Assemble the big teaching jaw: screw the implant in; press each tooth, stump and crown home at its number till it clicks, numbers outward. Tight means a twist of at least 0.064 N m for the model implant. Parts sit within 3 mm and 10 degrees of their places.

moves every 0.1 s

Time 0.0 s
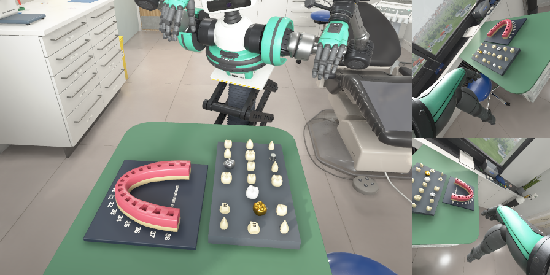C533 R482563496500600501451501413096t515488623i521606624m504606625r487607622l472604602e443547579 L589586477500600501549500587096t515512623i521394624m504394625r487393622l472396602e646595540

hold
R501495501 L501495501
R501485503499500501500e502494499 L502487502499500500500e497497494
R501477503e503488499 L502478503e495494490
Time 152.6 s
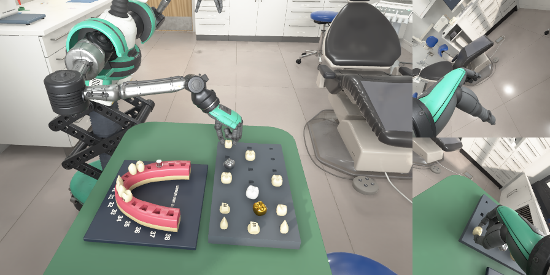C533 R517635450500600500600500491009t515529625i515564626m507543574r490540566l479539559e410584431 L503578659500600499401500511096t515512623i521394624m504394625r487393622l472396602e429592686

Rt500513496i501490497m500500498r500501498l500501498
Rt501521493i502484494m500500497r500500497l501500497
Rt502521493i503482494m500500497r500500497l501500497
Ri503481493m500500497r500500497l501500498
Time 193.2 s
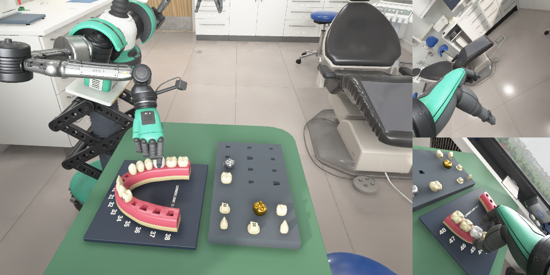C533 R467626418500600500522500403022t515521624i515572625m506544570r490540562l478540556e375566440 L503578659500600499401500511096t515512623i521394624m504394625r487393622l472396602e429592686

R500478500m500500502r500500502l500500502e499504500
R500478499500501500500m500500502r500500502
R500482500r500500502
R500489500500501501500l501500501
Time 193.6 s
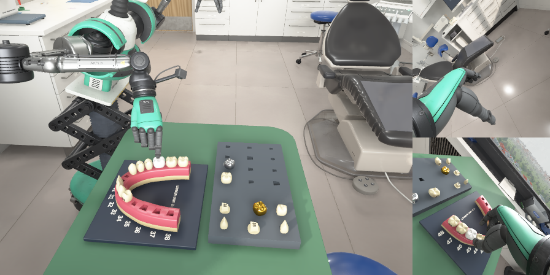C533 R467618418500600500521500402022t515521624i515573625m506543574r490540565l478540558e375567440 L503578659500600499401500511096t515512623i521394624m504394625r487393622l472396602e429592686

hold
R500499500
Rl500499501
hold
B498497502
B493489508
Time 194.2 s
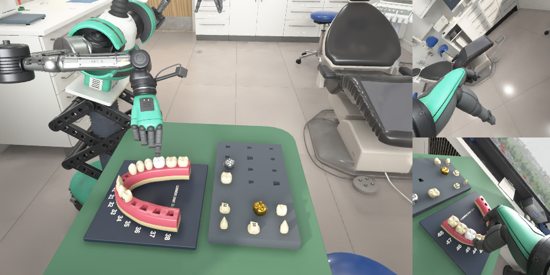C533 R467617417500600500521500402022t515521624i515573625m506543574r490540566l478539560e375567439 L502578659500600499401500511096t515512623i521394624m504394625r487393622l472396602e429592686

B487480515
B484475518
B486478516
B492487509
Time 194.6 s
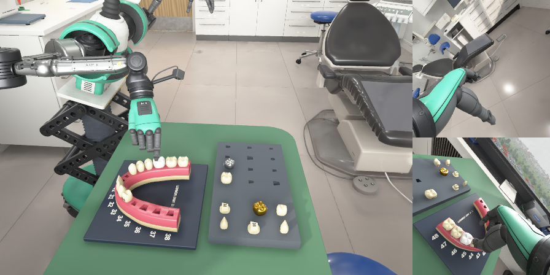C533 R466617412500600500525500403022t515521624i515573625m506543574r490540566l478539560e374567431 L491577655500600500400500507096t515512623i521394624m504394625r487393622l472396602e417592679

hold
B500500501
B499499502
B498497502
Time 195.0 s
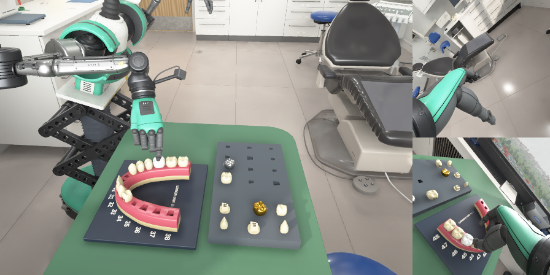C533 R468617413499600500526500403022t515521624i515573625m506543574r490540566l478539560e374567429 L491578656500600499400500506096t515512623i521394624m504394625r487393622l472396602e415592679

B497496502
B497496503
B497495504
B497494504
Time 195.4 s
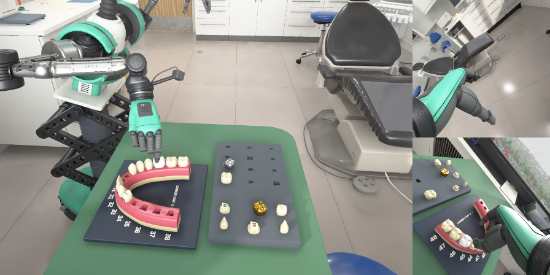C533 R467617412500600500527500404022t515521624i515573625m506543574r490540566l478539560e374567428 L488578655500600499400500505096t515512623i521394624m504394625r487393622l472396602e413592677

B496494504
B495493505
B495493506
B495492506
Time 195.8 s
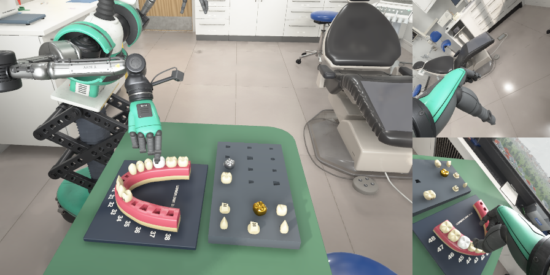C533 R467617410500600500528500404022t515521624i515573625m506543574r490540566l478539560e374567425 L484578653500600499400500503096t515512623i521394624m504394625r487393622l472396602e409592675

B495492506
B494491507
B494491507
B494490507
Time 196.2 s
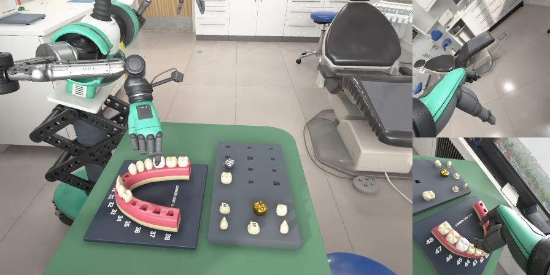C533 R467617408500600500530500405022t515521624i515573625m506543574r490540566l478539560e374567421 L480578652500600499400500502096t515512623i521394624m504394625r487393622l472396602e404592672

B494490507
B494490507
B494491507
B494491507
